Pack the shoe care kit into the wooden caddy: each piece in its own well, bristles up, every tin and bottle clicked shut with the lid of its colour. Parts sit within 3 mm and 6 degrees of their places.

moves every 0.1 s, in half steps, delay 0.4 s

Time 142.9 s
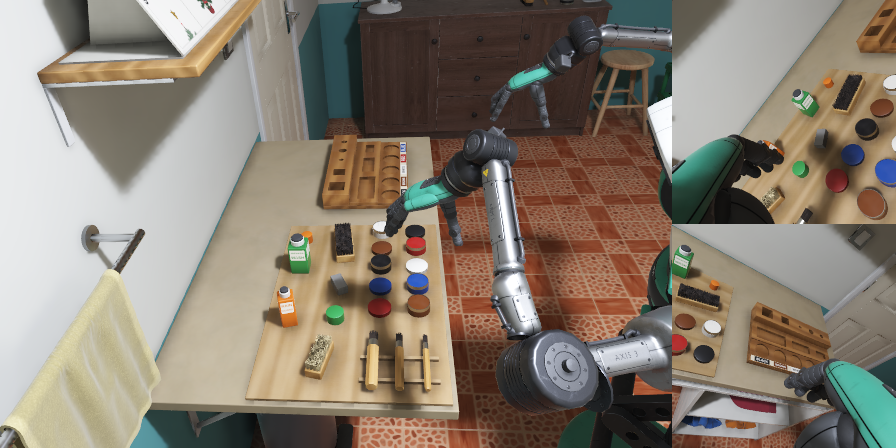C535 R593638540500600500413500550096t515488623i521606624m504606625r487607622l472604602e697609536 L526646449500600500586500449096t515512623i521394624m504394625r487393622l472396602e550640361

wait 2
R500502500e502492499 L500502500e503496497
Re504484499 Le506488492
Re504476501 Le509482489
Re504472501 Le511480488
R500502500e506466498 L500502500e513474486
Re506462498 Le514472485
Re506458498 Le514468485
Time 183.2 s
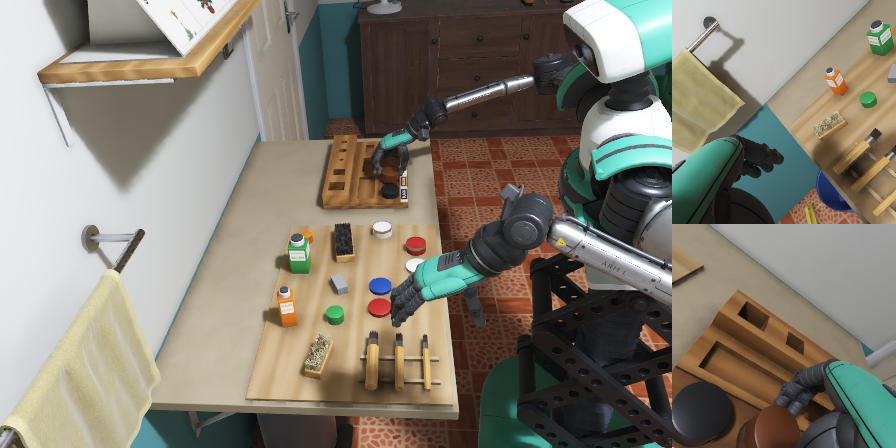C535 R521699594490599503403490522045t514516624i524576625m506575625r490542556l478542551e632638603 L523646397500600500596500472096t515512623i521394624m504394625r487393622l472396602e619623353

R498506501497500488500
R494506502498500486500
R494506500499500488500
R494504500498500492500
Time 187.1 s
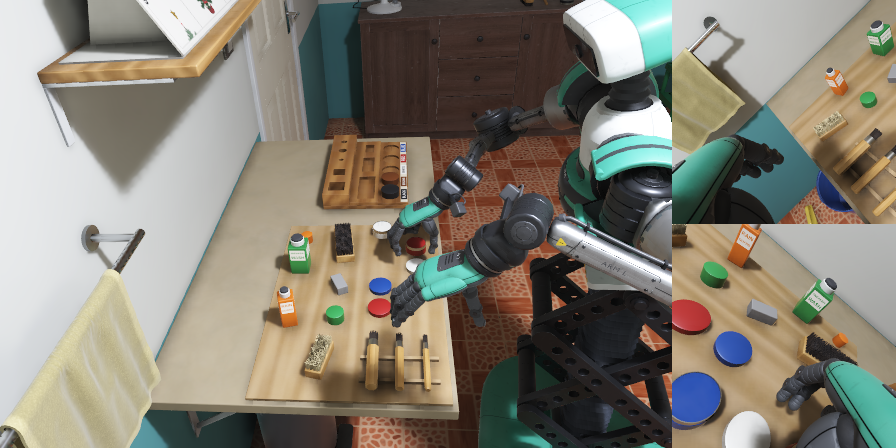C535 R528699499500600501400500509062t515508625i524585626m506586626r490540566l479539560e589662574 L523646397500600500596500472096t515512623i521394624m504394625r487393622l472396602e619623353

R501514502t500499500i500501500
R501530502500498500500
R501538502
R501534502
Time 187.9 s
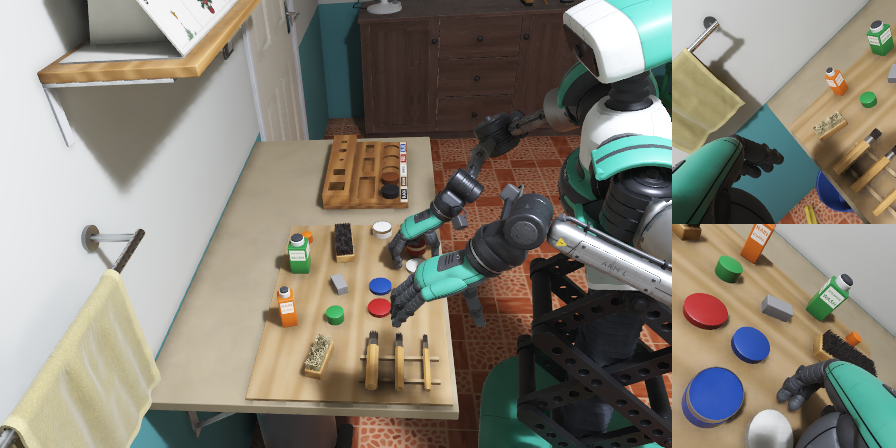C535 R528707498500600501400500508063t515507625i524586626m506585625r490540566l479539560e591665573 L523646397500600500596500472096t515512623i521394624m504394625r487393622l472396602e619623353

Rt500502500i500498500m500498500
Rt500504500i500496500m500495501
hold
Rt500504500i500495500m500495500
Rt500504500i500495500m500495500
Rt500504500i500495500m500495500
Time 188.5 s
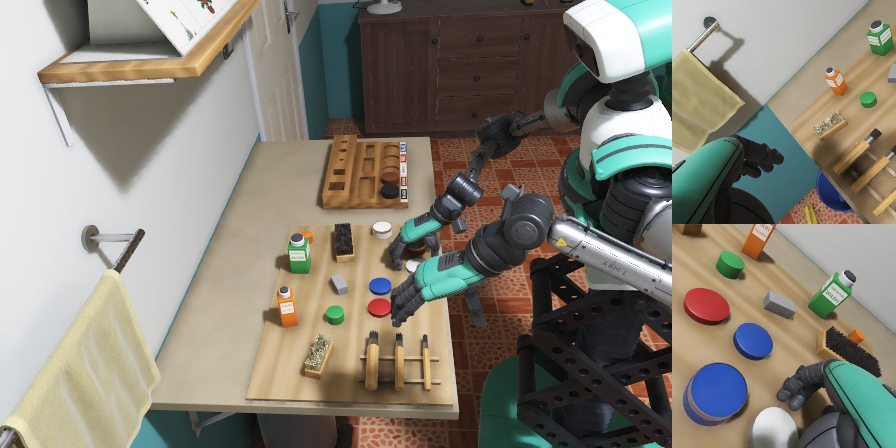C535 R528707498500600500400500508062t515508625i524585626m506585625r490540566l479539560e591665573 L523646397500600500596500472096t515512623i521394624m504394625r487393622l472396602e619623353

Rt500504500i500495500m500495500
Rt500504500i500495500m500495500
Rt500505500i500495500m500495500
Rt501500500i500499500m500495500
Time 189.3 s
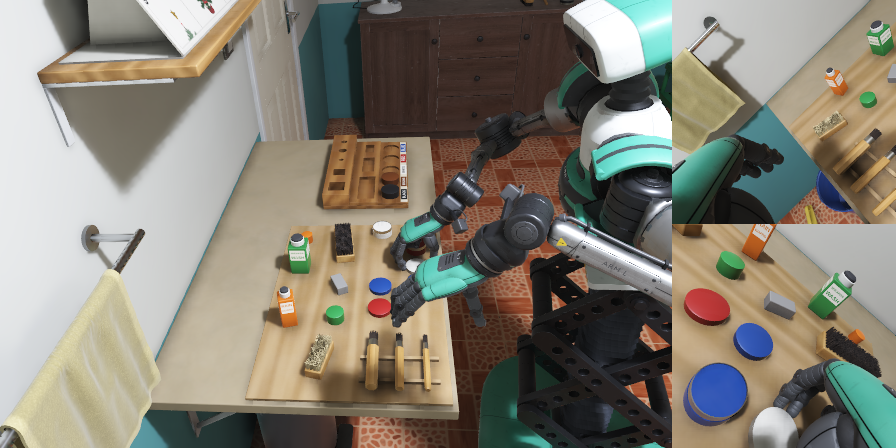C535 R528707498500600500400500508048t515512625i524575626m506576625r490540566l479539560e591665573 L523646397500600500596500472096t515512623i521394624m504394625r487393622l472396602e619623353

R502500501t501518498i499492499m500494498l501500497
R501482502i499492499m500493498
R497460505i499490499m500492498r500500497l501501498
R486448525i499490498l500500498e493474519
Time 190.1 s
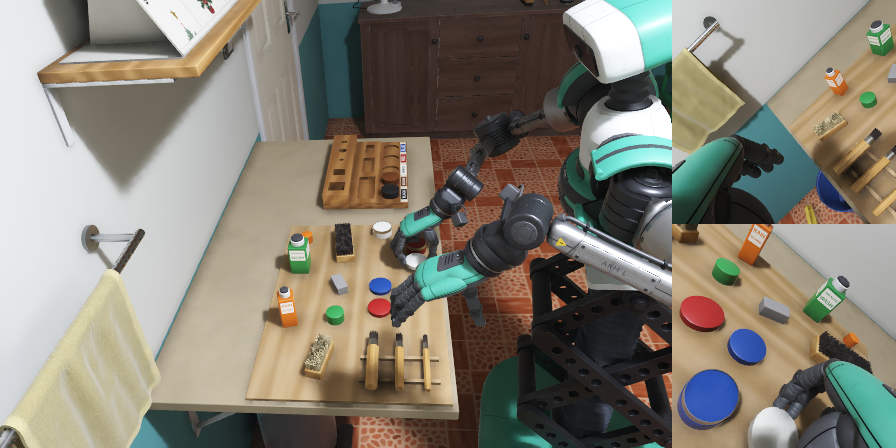C535 R527700500500600501400500509045t515514624i524574626m506574625r491540561l479540556e590663575 L523646397500600500596500472096t515512623i521394624m504394625r487393622l472396602e619623353

R457496594
R458496590501500502500
R461498580r500501499l500501498
R473508556
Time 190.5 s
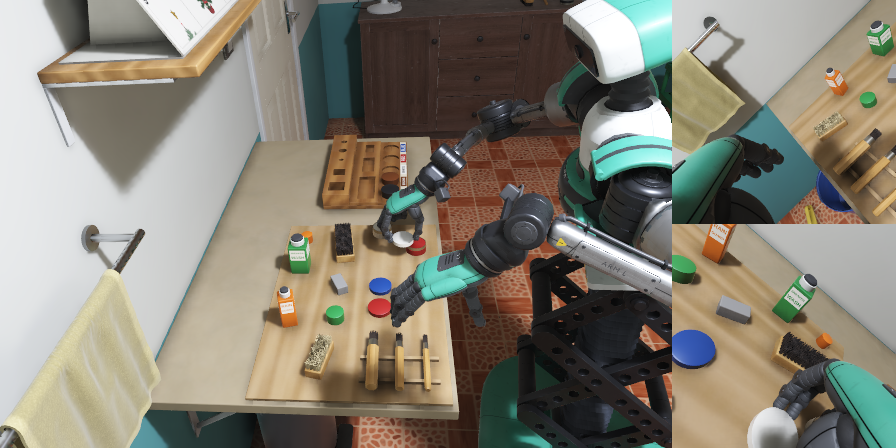C535 R519696517500600500400500508045t515514625i524574625m506573625r490540559l479540553e595657583 L523646397500600500596500472096t515512623i521394624m504394625r487393622l472396602e619623353

R486518531
R496516514t502517498i499492499m500494499r500501499
R499506504
hold
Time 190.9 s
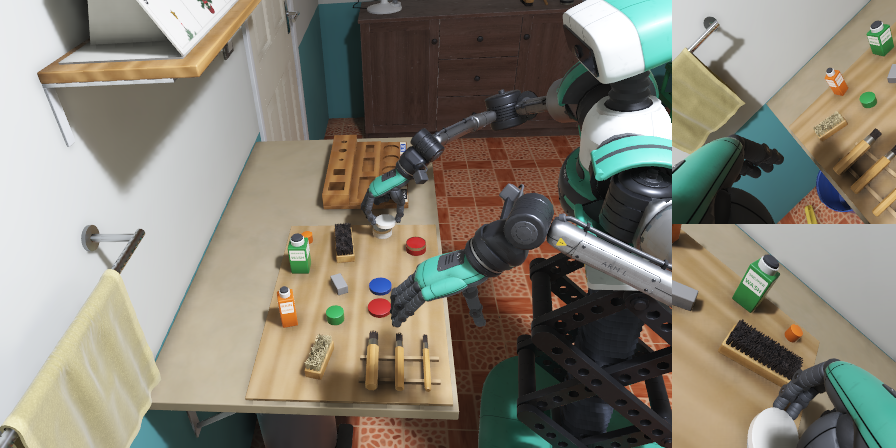C535 R511696533500600500400500508045t514514625i524573625m506573625r490541557l478541551e600654589 L523646397500600500596501472096t515512623i521394624m504394625r487393622l472396602e619623353

hold
R499510498500502500500e498496501
R499518498499502498500e498500499
R500516500
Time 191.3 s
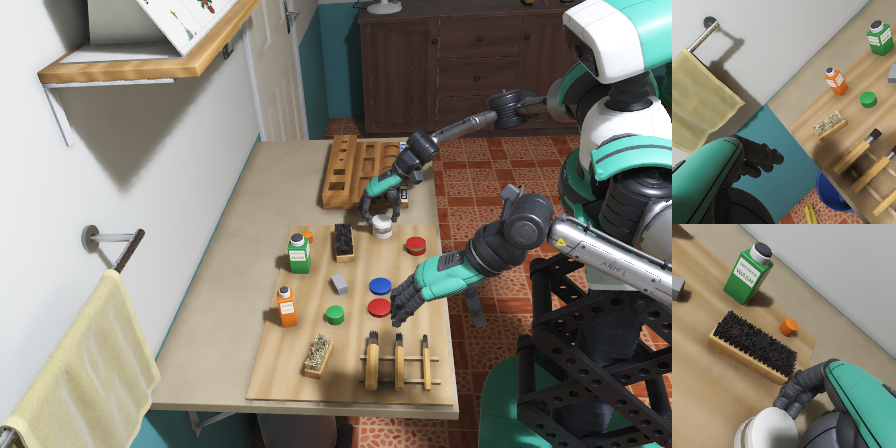C535 R510698535500600501400500508045t515514625i524574626m506574625r490542556l478542551e600654589 L523646397500600500596500473096t515512623i521394624m504394625r487393622l472396602e619623353

R500512500
R500510500
R500508500
hold
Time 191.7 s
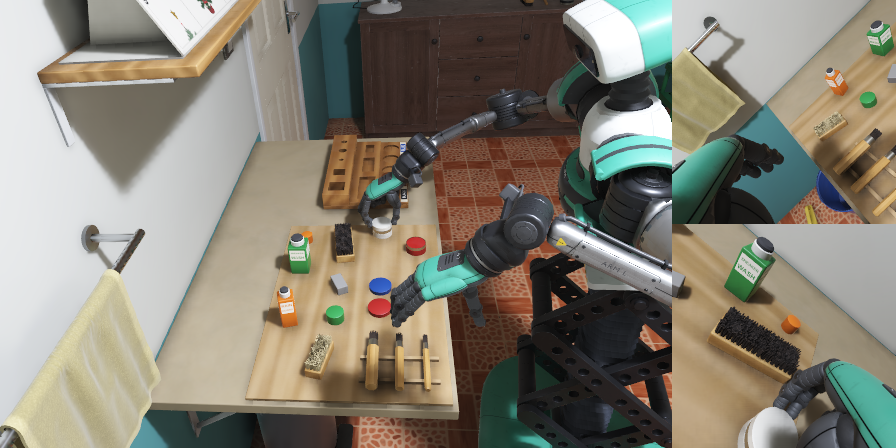C535 R510701535501600500400501509045t515514625i524574626m506574625r490542556l478542551e600654589 L523646397500600500596500472096t515512623i521394624m504394625r487393622l472396602e619623353

R500502500
hold
hold
Rt501508499i500495499m500496499
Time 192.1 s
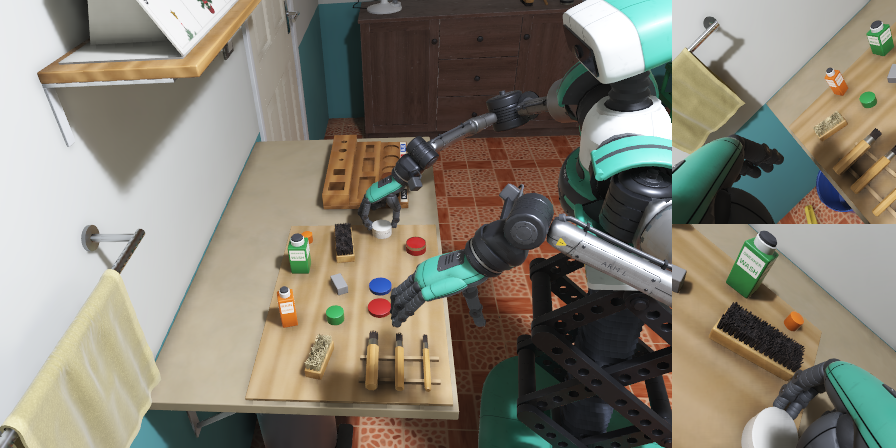C535 R510703535500600500400500509045t515514625i524574626m506574625r490542556l478542551e600655588 L523646397500600500596500472096t515512623i521394624m504394625r487393622l472396602e619623353

R500504500t500499500i500499500m500499500
Ri500501500m500501500
Rt500499500i500502500m500502500
R502502499t500499500i500503500m500503500
Rt500498500i500503500m500503500
R500498500t500494500i500509500m500509500r500500503l500499503
R502494499t500497500i500507500m500507500r500499504
R504482499t500499500r500497504l501498506
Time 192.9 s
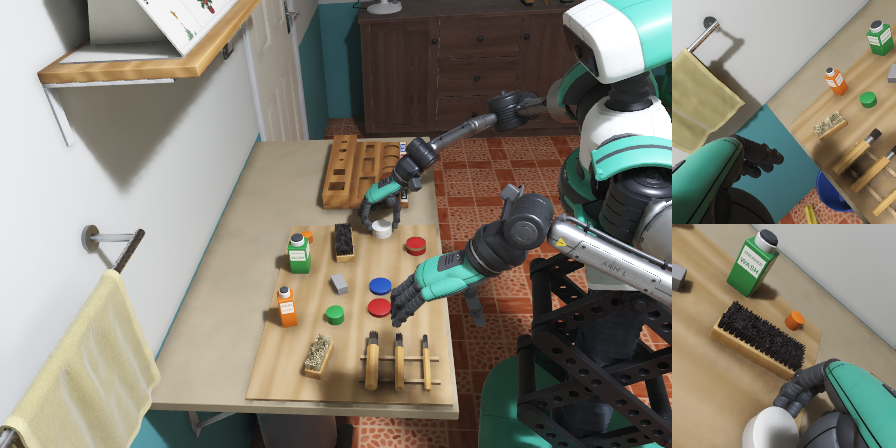C535 R510703535501600500400501509049t515512625i524576626m506576625r490542556l478542551e600655588 L523646397500600500596500472096t515512623i521394624m504394625r487393622l472396602e619623353

R510472499499500496500r500499505l500499504
R524476497499500488500l500500503
R537486497500500479500r500500504l500500502
R536494496500500479500
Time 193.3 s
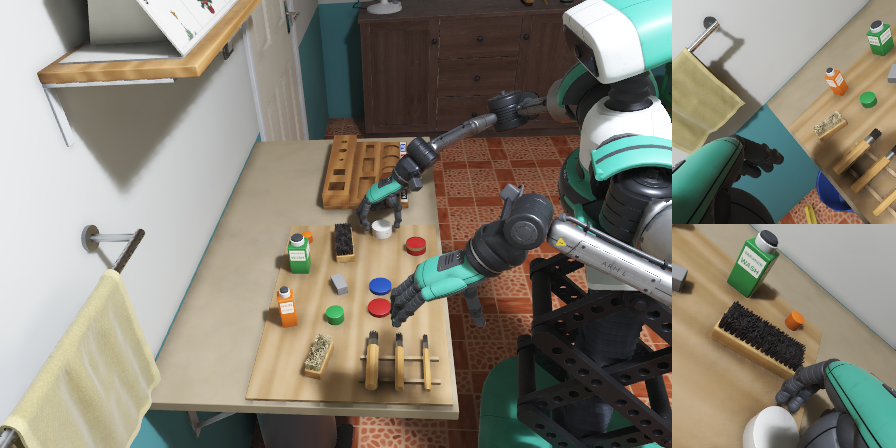C535 R510702535500600500400500509061t514508625i524584626m506584625r490541560l478540554e600655588 L523646397500600500596500472096t515512623i521394624m504394625r487393622l472396602e619623353

R526502496499500484500r500500502l501500502
R514512498r500500502
R506522500l500500501
R504532501l500499501
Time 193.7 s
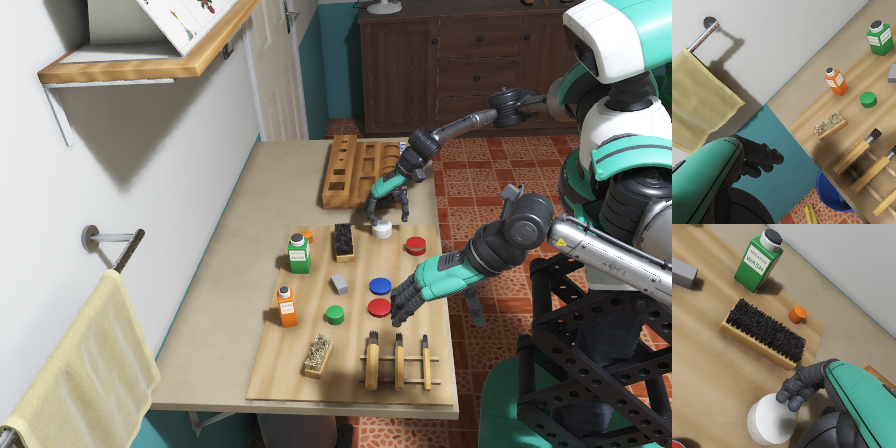C535 R517698534512599500401512509060t514509625i524584626m506584625r490540564l478540558e600653589 L523646397500600500596500472096t515512623i521394624m504394625r487393622l472396602e619623353

R504540501m500501500
R506542500i500501500
R506536500m501503501
R507516502m501504501
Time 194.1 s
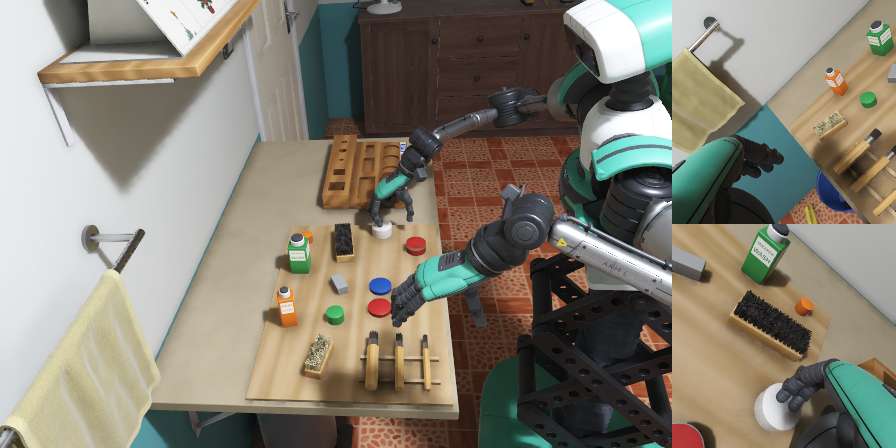C535 R518699534513599499401513509059t514509625i524584625m506583625r490540566l478539559e601653589 L524646397499600500596501472096t515512623i521394624m504394625r487393622l472396602e619623353

R504498501501500489500i500503501m501505501
R484496503501500502500
R462500505502500514500m500503501e493498496
R459504504501500518500i500499501m500501501e494500495
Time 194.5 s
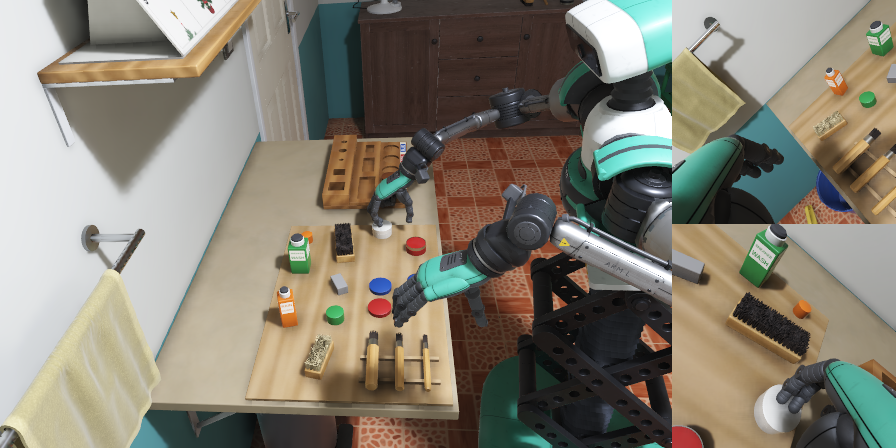C535 R518699534511599499401511509060t514509625i524584625m506583624r490540566l479539560e601654589 L524646397499600500596501472096t515512623i521394624m504394625r487393622l472396602e619623353

R470510503501500516500i500499500m500499500
R484520501501500510500m500498500
R494526502
R500518500m500499500
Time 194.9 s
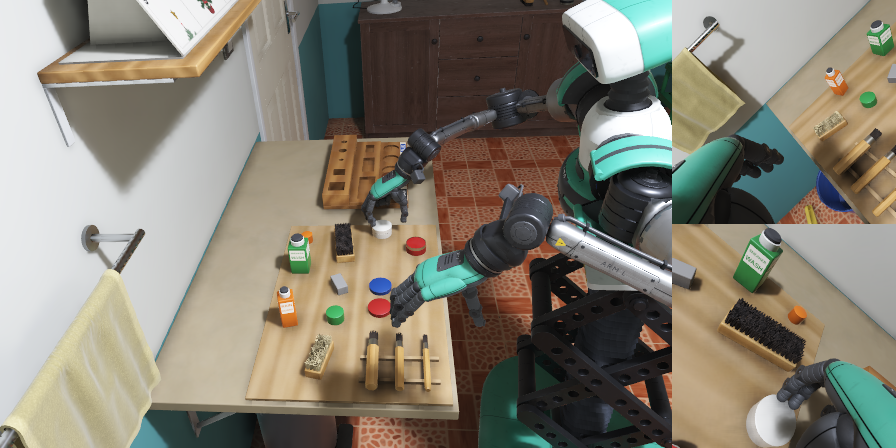C535 R512699534505600500401504509062t514509625i524585626m507587626r490540566l479539560e600654589 L523646397500600500596501473096t515512623i521394624m504394625r487393622l472396602e619623353

hold
hold
R502486499
R504472501499500498500
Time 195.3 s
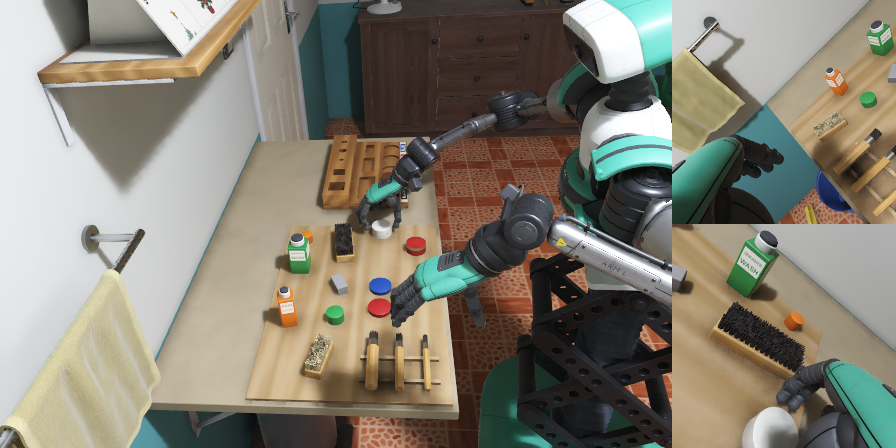C535 R510704535500600501400500509061t514509625i524584625m507585626r490540566l479539560e600655588 L523646397500600500596500472096t515512623i521394624m504394625r487393622l472396602e619623353

R515472500500500492500
R526482496500500485500
R532490497499500482500
R534494496496500480500
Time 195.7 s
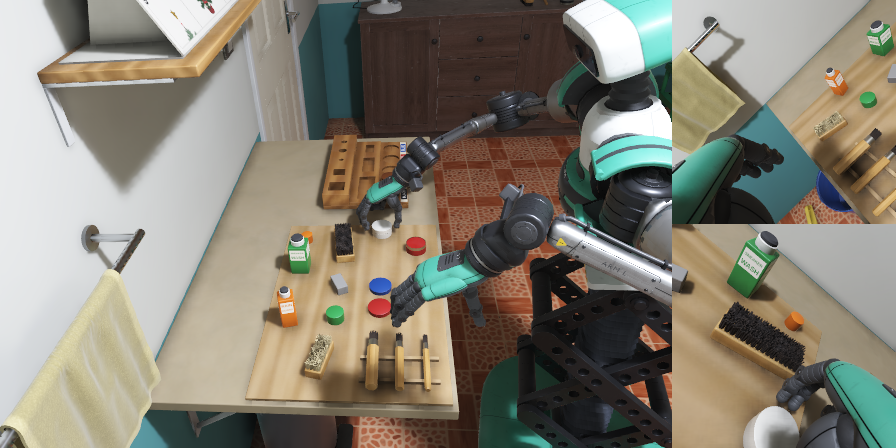C535 R511701535500600501400500509061t514509625i524584625m507585626r490540566l479539560e600655588 L523646397500600500596500472096t515512623i521394624m504394625r487393622l472396602e619623353

R524504497498500486500
R512512499500500492500
R506520500
R504528501m500499500
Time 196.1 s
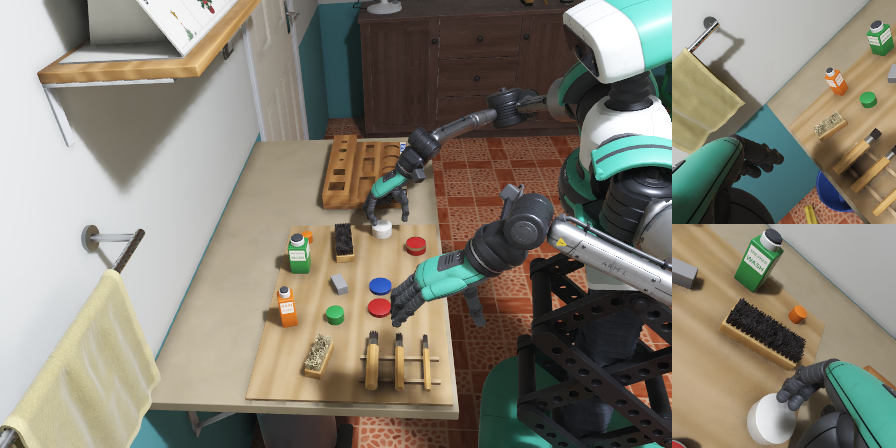C535 R517698534512599499401512509061t514509625i524585625m507585626r490540566l479539560e600653589 L523646397500600500596500472096t515512623i521394624m504394625r487393622l472396602e619623353

R504538501
R506544500
R508544500
R509540502m500502502
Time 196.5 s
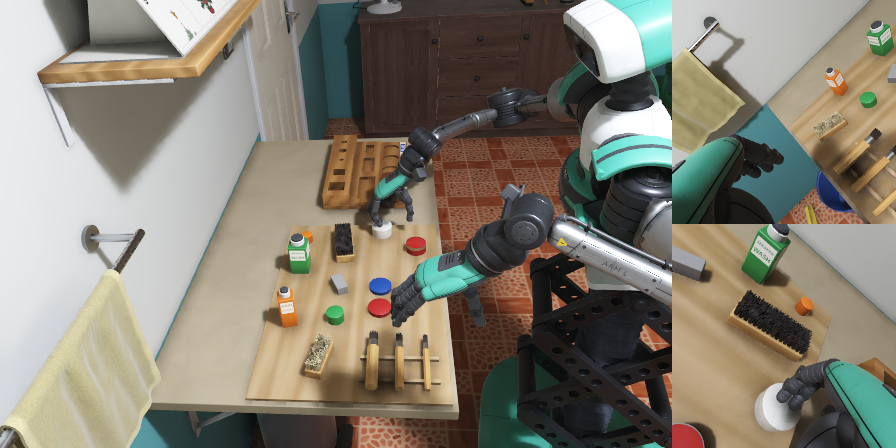C535 R518699534513599499401513509060t514509625i523583625m506584625r490540566l479539560e600653589 L524646397499600500596501472096t515512623i521394624m504394625r487393622l472396602e619623353

R509520502i501504502m500503502
R504500501501500489500e492490500
R486498502502500499500i501503501m500503502
R464500504501498512500i501503500
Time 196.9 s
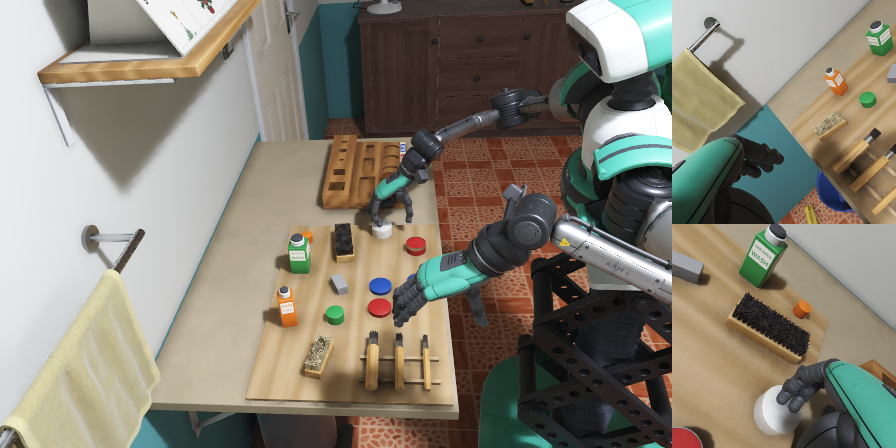C535 R518699534510599499401510510058t514509625i523582624m506582624r490540566l479539560e601654589 L524646397499600500596501472096t515512623i521394624m504394625r487393622l472396602e619623353

R461504503501498518500m500501500
R468510503501500516500i500499500
R482520503m500499499
R494528502
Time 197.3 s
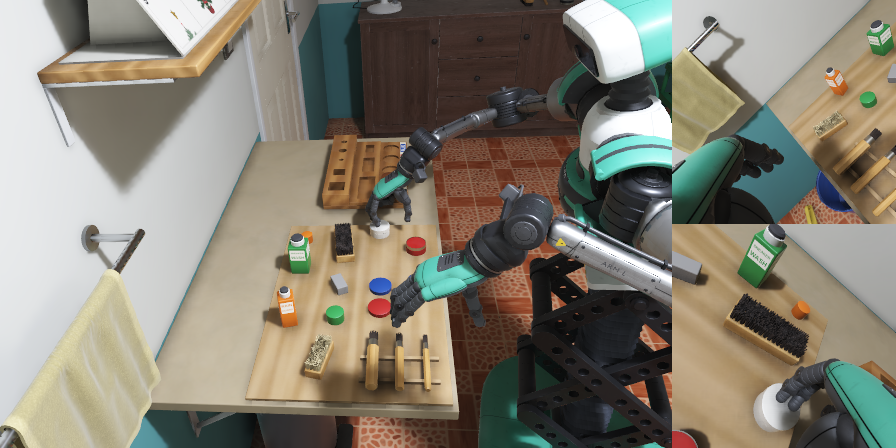C535 R515699534508600500401508509062t514509625i524586626m506585626r490540566l479539560e600653589 L523646397500600500596500473096t515512623i521394624m504394625r487393622l472396602e619623353

R500526500500500500500
R502524501i499500499m500505502
Rm500506503
Rm501507503
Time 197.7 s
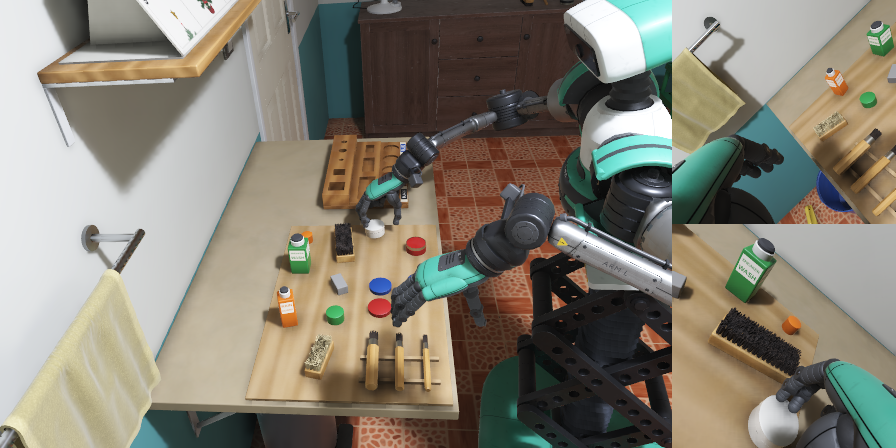C535 R510700534499600501400499509059t514509625i524584626m506581624r490540566l479539560e600655588 L523646397499600500596501473096t515512623i521394624m504394625r487393622l472396602e619623353

Rm501508504
Rm501509504
Rm501510504
Rm501511504
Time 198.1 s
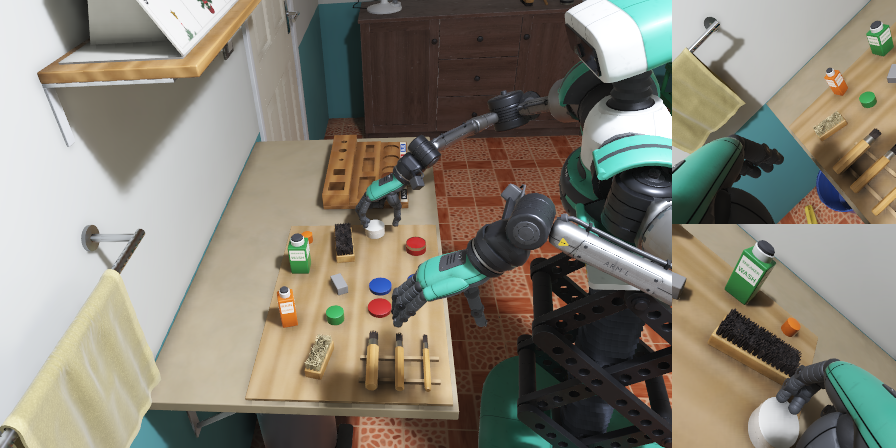C535 R510701534497600501400497509058t514509625i524584625m506580623r490540566l479539560e601655588 L524646397499600500596501472096t515512623i521394624m504394625r487393622l472396602e619623353

Rm501512504
Rm501513504
hold
Rm501513504
Rm500513504
hold
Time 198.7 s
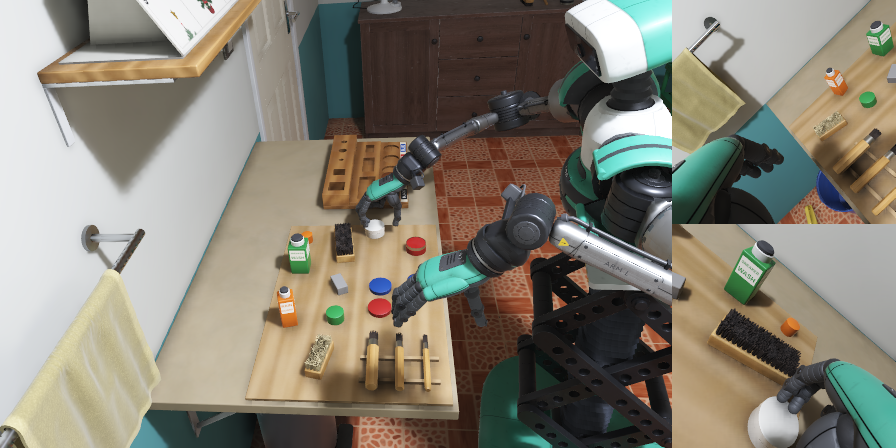C535 R510701534497600501400497509059t514509625i523584625m506581624r490540566l479539560e601655588 L524646397499600500596501472096t515512623i521394624m504394625r487393622l472396602e619623353

Rm500496500
Rm500491498
Rm500490498
Rm500494498
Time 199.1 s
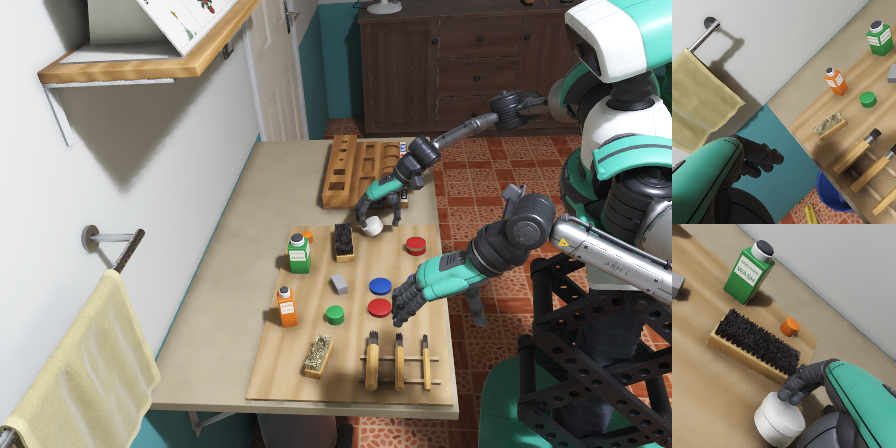C535 R510704535499600501400499509066t514509625i523585625m507595628r490540566l479539560e601656588 L523646397500600500596500472096t515512623i521394624m504394625r487393622l472396602e619623353

hold
R504500507m500499499
R512498513
R512498519
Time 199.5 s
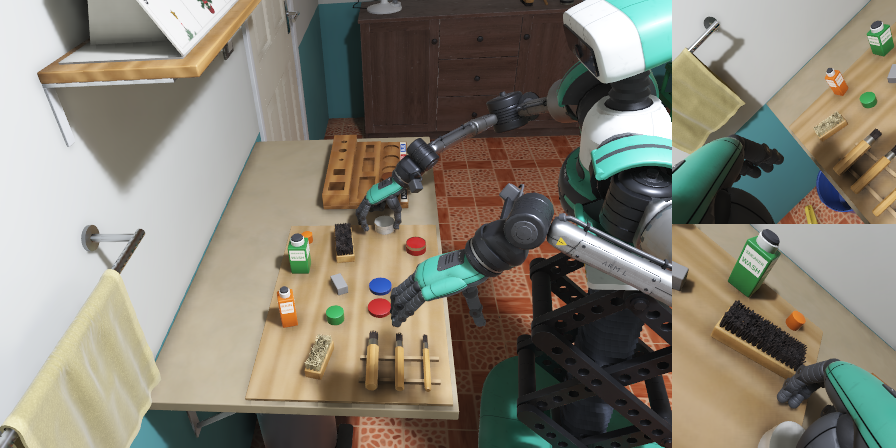C535 R510703534500600501400500509062t514509625i523585625m507586626r490540566l479539560e601656588 L523646397499600500596501473096t515512623i521394624m504394625r487393622l472396602e619623353

R507498523
R503500516
hold
hold
